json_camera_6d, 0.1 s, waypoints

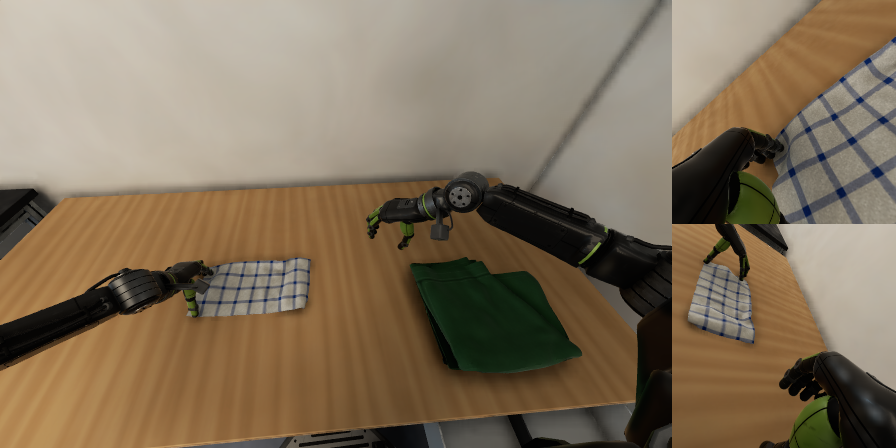R 128 38 637, -8 66 75, -89 -39 25, 60, tips 15 9 125, 21 84 125, 4 84 125, -13 85 122, -28 86 110. L -354 178 671, -1 68 73, 7 73 -68, 96, tips 15 12 123, 22 -105 124, 4 -106 125, -12 -106 122, -28 -101 104. Base. Head -6 46. Camera 1420, 0 -70 -72
{"right": {"position": [0.128, 0.038, 0.637], "rotation": [-0.454, 0.644, -0.616, -0.888, -0.388, 0.248], "gripper": 0.060, "thumb": [0.015, 0.009, 0.125], "index": [0.021, 0.084, 0.125], "middle": [0.004, 0.084, 0.125], "ring": [-0.013, 0.085, 0.122], "little": [-0.028, 0.086, 0.110]}, "left": {"position": [-0.354, 0.178, 0.671], "rotation": [0.998, -0.042, 0.051, 0.065, 0.729, -0.682], "gripper": 0.096, "thumb": [0.015, 0.012, 0.123], "index": [0.022, -0.105, 0.124], "middle": [0.004, -0.106, 0.125], "ring": [-0.012, -0.106, 0.122], "little": [-0.028, -0.101, 0.104]}, "base": [0.000, 0.000, 0.000], "head": [-0.099, 0.800]}

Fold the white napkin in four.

{"right": {"position": [0.128, 0.038, 0.638], "rotation": [-0.443, 0.648, -0.620, -0.893, -0.380, 0.241], "gripper": 0.060, "thumb": [0.015, 0.010, 0.124], "index": [0.021, 0.083, 0.125], "middle": [0.004, 0.084, 0.125], "ring": [-0.013, 0.083, 0.122], "little": [-0.028, 0.086, 0.110]}, "left": {"position": [-0.364, 0.181, 0.672], "rotation": [0.998, -0.037, 0.048, 0.060, 0.720, -0.691], "gripper": 0.096, "thumb": [0.015, 0.012, 0.123], "index": [0.022, -0.106, 0.124], "middle": [0.004, -0.105, 0.125], "ring": [-0.012, -0.105, 0.121], "little": [-0.028, -0.103, 0.103]}, "base": [0.000, 0.000, 0.000], "head": [-0.097, 0.800]}
